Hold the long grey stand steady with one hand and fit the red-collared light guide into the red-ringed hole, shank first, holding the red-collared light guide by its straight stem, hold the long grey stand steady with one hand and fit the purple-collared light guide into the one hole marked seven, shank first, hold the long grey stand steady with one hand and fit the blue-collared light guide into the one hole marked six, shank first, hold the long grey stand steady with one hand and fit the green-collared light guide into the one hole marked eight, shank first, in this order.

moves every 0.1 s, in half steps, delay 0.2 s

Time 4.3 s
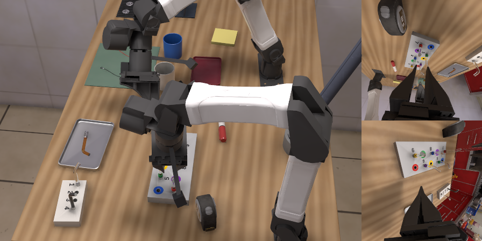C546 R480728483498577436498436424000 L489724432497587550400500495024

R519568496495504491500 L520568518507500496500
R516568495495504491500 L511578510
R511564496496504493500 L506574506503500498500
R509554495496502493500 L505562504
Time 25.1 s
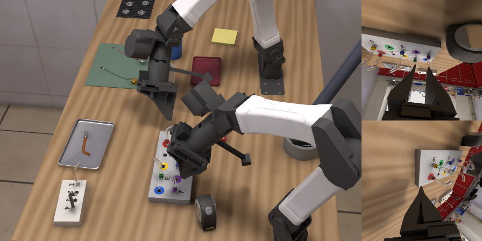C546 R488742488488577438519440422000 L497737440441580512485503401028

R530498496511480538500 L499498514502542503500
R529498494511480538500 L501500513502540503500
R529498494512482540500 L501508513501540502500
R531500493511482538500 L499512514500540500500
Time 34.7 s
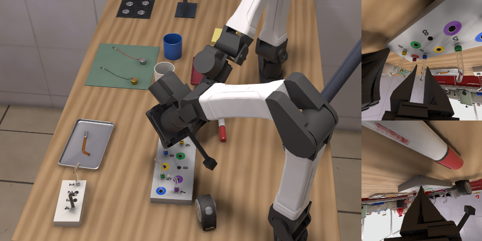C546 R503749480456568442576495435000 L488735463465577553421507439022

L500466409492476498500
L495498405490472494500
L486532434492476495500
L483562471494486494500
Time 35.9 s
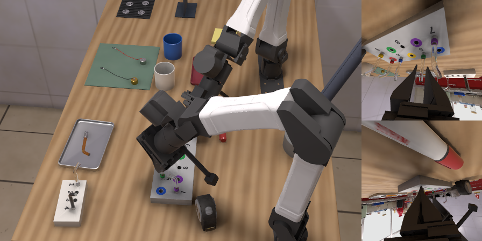C546 R503749480455568442576495435000 L483740446458581541435505424022

L503506498500498500500
L505502497498498501485
L506500499
hold
L504498500501500502497
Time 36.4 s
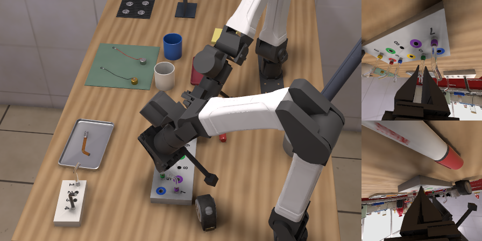C546 R503749480455568442576495435000 L483740446458581540435504424007

hold
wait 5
L502496499504500502500
L501490497508500505500
L500476500508500505500
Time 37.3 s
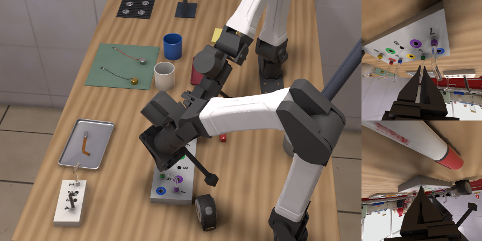C546 R503749480455568442576495435000 L483740446458581540435504424007

L500462500505500504500
L499460503500500500500
L499462505498500497500
hold
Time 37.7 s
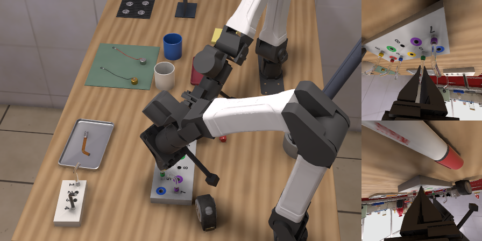C546 R503749480455568442576495435000 L483737446456579542435504424007

hold
hold
L499496503
hold
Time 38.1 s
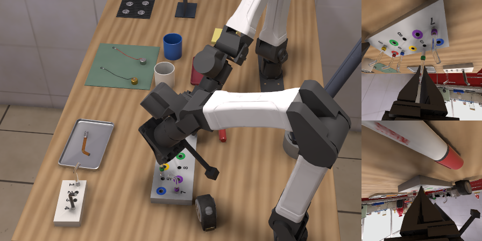C546 R503749480455568442576495435000 L483734446457580541435505424007

hold
L500478504501500502500
L507464508501498502500
L529466522501496502500
L552478537500492500500
L556494544501492502500
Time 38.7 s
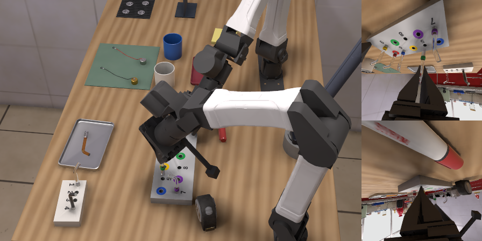C546 R503749480455568442576495435000 L484732447458581541436505424007

L547512537501492502500
L533530520497494499500
L516534507496496498500
L505524501
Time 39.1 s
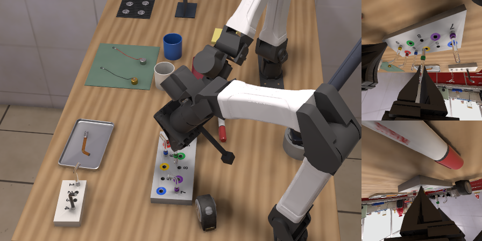C546 R503749480455568442576495435000 L493731454456581539439505421007

L501516502
hold
hold
hold
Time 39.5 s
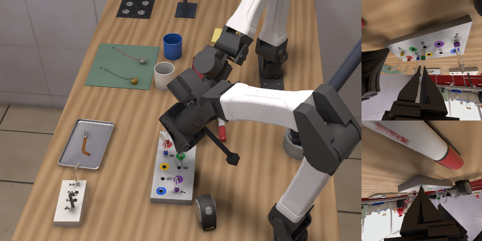C546 R503749480455568442576495435000 L495734455456581538439505421007

L499516498497496499500
L498522497497492499500
L498522497
L499518498500496500500
L500514500
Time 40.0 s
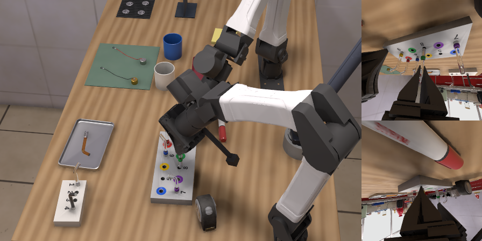C546 R503749480455568442576495435000 L494736454455581537441504420007

L500516500
hold
hold
hold
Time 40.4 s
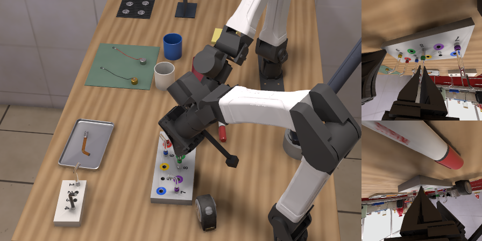C546 R503749480455568442576495435000 L494737455454581537442504419007

L505510497497500495500
L508512498496500493500
L512518497493502492500
L514526492
L513532487493500492500
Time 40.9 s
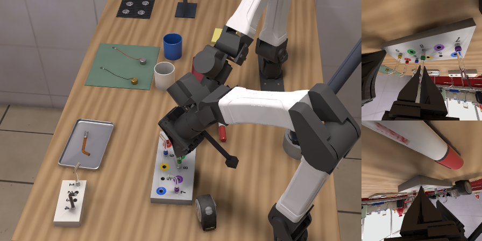C546 R503749480455568442576495435000 L494738455455581537441504419007

L514540485492498491500
L519544482491498489500
L524542481490500487500
L513526487493500492500
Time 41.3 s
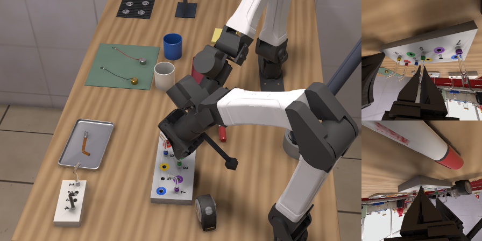C546 R503749480455568442576495435000 L494741455455582536442504419007

L503514493498498497500
L502512496499498498500
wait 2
L499506498499500498515
L499500503499502498500
hold
L497498502
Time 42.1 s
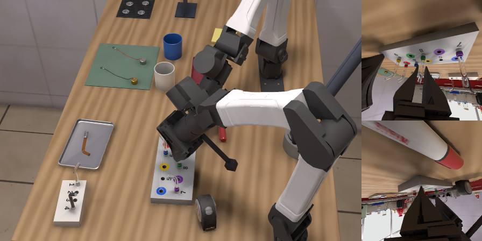C546 R503749480455568442576495435000 L494741455455582537441504419022

hold
hold
hold
hold
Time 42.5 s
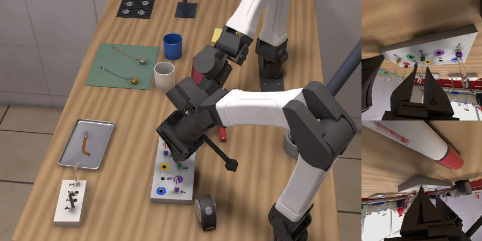C546 R503749480455568442576495435000 L494741454456582536442504419022

hold
hold
R537536543518500483500 L503476501502500503500
R522490526508500493500 L513452495503500505500
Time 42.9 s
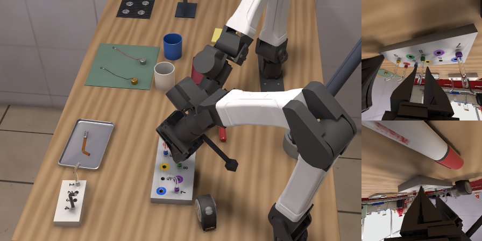C546 R503749480455568442576495435000 L494741454456582536442504419022

R521446524502500499500 L525426483
R517404520498500504500 L538408478
R516382519494500506500 L541402476
R514380520 L540408474501498502538
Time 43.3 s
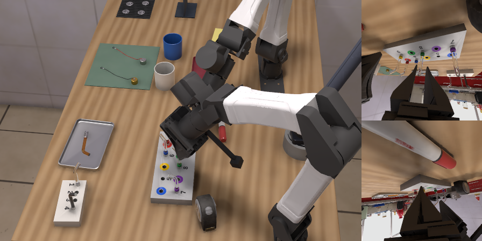C546 R507743484457570443576494435000 L498731451455581537441504419022

R520400525 L532430476501498502500
R525422530499500503540 L523452484
R522444526500500500540 L513472490
R516462519500500500540 L505482497
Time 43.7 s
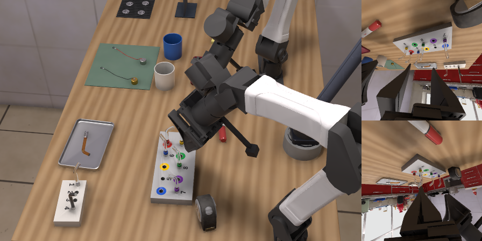C546 R510725487455568442576494435002 L504719448455581537441504419059

R509476507499500503525
R504484502499500503500
hold
hold
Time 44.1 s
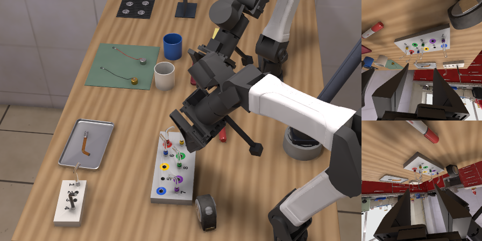C546 R512721490455568442576495435060 L505718447455581537441504419060

R500488500
hold
hold
hold
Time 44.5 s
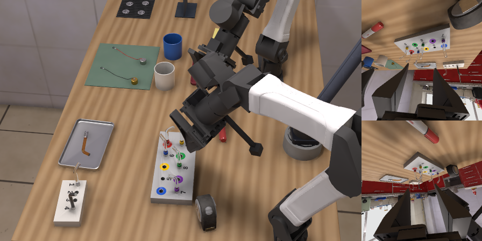C546 R512720491455568442576495435060 L505718447455581537441504419060

hold
hold
hold
hold
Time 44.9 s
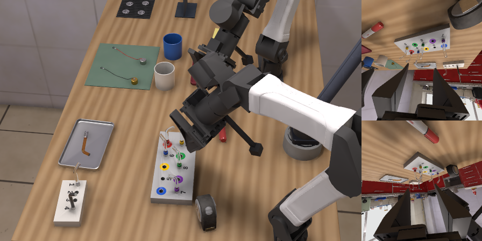C546 R512720491455568442576495435060 L505718447455581537441504419060

done
